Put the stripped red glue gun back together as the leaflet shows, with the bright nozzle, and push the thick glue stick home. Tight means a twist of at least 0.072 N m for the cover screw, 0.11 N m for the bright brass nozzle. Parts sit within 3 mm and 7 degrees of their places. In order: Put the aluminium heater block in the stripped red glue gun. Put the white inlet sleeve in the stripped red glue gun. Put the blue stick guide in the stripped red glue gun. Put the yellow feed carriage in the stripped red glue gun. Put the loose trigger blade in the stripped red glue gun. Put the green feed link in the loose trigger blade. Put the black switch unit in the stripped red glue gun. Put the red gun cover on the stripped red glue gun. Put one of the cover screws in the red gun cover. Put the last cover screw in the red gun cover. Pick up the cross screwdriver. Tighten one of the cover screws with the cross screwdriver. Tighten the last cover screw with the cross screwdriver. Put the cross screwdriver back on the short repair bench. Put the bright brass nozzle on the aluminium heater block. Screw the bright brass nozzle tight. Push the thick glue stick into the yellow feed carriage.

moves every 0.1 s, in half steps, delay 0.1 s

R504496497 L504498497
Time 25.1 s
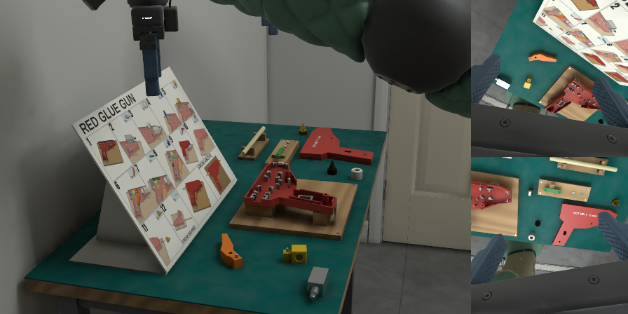C520 R516564623500600500492500600110e610546700 L463566511500600500492500600110e548530418

B498497497
B492488488
L505494503 B485477477
R508498511 B478467467
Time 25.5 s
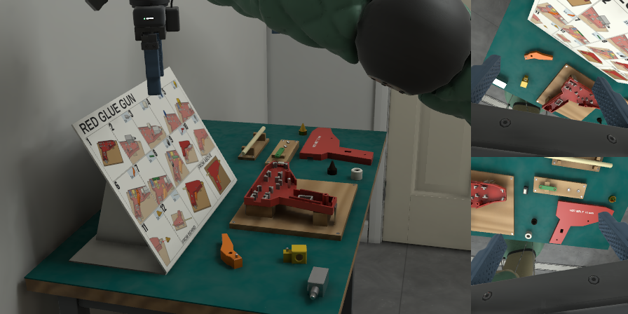C520 R520564629501600501494499600110e614546703 L464567518501600500494500600110e547530422

B473460459
B470455454
B470455454
B472457457
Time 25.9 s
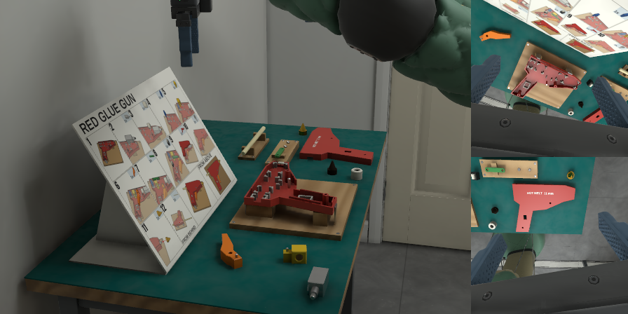C520 R546564666500600500506500600110e645547725 L477565563500600499506501600110e547529453

B477464464
B484475474
B491487485
hold
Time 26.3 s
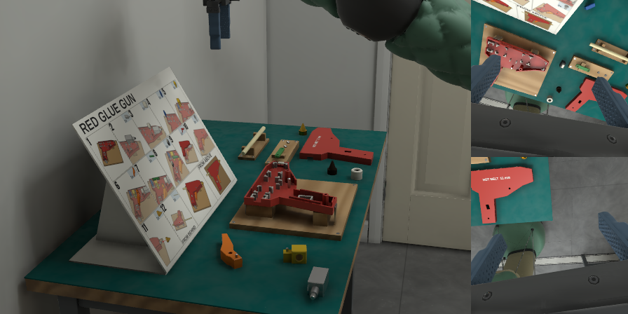C520 R568564691500600500516500599110e676545742 L490565595500600499516501599110e549530482

hold
hold
hold
hold
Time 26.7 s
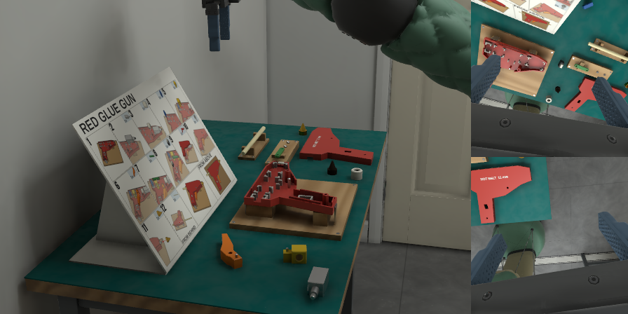C520 R567564690500600500516500599110e677545742 L489566594500600500516500599110e549530483

hold
hold
hold
hold
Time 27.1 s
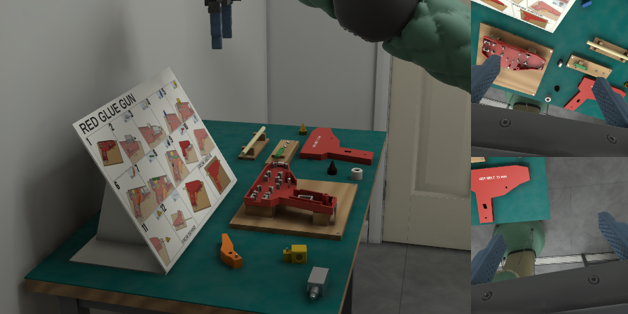C520 R568564691500600500516500599110e677546743 L490566595500600500516500599110e549530484

hold
R504502477e482502499 L510502476
R505508446500498502460e469504499 L515508447
R507516410502492502460 L521520409
